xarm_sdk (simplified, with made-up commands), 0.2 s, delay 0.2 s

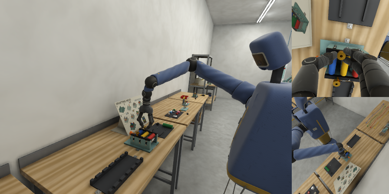R 765 29 980, 0 0 -100, -97 -23 0, 15, tips 0 -19 176, 15 18 177, -15 19 178. Base. Camera 124 909 1455, 58 -79 -21, -80 -60 5
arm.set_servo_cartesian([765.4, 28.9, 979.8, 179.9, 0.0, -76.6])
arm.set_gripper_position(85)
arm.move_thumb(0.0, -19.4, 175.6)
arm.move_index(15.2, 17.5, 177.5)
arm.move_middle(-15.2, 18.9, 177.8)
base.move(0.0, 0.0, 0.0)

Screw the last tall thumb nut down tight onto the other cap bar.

arm.set_servo_cartesian([764.3, 27.7, 979.3, 179.8, 0.0, -122.4])
arm.set_gripper_position(3)
arm.move_thumb(0.0, 2.1, 166.2)
arm.move_index(15.2, 1.4, 170.5)
arm.move_middle(-15.2, 0.3, 170.6)
